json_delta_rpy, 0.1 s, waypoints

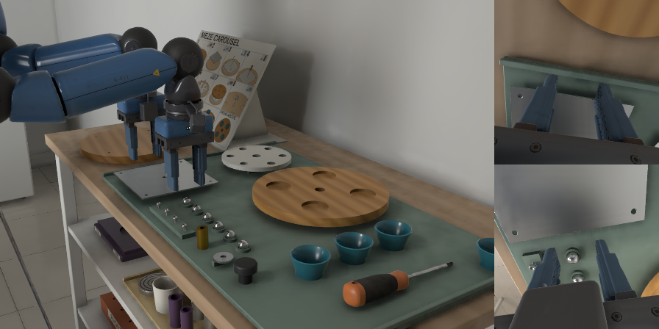R 461 -174 50, 0 0 -100, 98 20 0, 43. L 420 22 50, 0 0 -100, 98 20 0, 44. Base. Camera 235 -1126 429, 32 88 -34, 94 -34 0

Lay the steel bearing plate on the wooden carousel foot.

{"right": {"position": {"x": -0.2, "y": 2.2, "z": -14.2}}, "left": {"position": {"x": -0.4, "y": -0.9, "z": -14.2}, "rotation": {"roll": 0.0, "pitch": -0.1, "yaw": 0.5}}, "base": {"forward": 0.6, "left": 1.0, "turn_left": 0.0}}
